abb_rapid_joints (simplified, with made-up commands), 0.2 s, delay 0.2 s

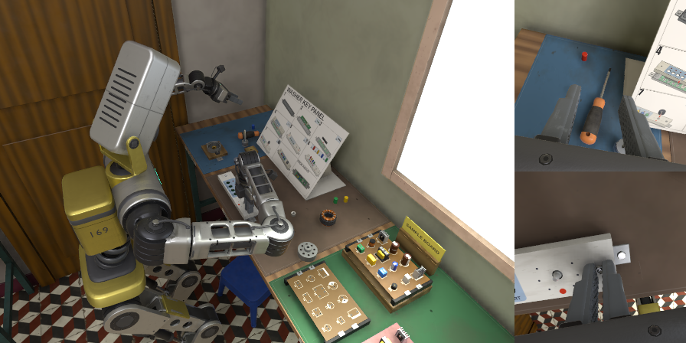R joints 77 17 -82 100 -101 96 78, 391 -8 40, -1 -1 -100, 6 -100 1, 7. L joints 80 82 -73 98 -108 47 22, 559 458 201, 81 1 -59, 1 -100 -1, 40. Torso joints 334. Base. Camera 27 -795 932, 34 69 -64, 90 -45 0
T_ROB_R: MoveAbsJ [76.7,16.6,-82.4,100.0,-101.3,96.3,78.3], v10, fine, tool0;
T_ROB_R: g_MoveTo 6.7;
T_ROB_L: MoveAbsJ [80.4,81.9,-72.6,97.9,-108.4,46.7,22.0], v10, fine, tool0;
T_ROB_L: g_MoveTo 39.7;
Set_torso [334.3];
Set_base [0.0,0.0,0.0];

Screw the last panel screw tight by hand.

T_ROB_R: MoveAbsJ [74.0,16.3,-79.2,100.4,-104.2,98.7,127.8], v80, fine, tool0;
T_ROB_R: g_MoveTo 0.0;
T_ROB_L: MoveAbsJ [80.4,81.9,-72.6,97.9,-108.5,46.7,22.1], v10, fine, tool0;
